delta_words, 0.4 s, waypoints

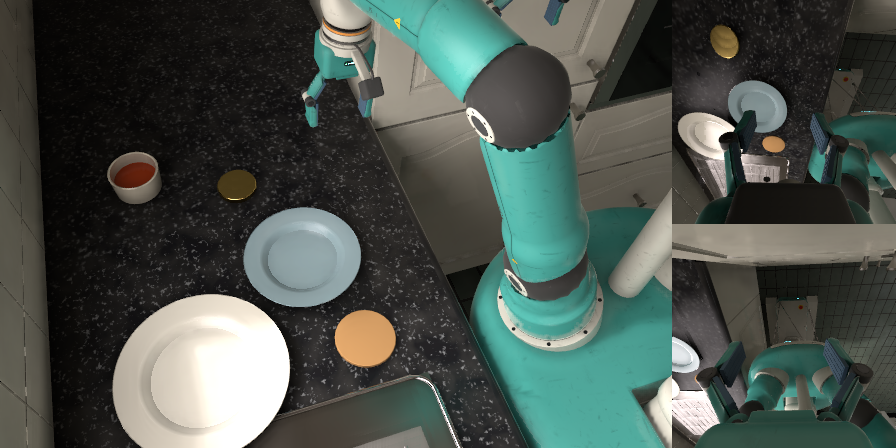R 302 628 842, 0 100 0, 95 0 30, 96. L 8 648 668, -6 100 -3, 95 7 31, 70. Camera 859, 0 81 58, 100 -1 0

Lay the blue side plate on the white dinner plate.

R right 61 up 1 away 19 L right 13 down 36 near 12 tipnear 7 ccw 3 tipleft 13 close 51
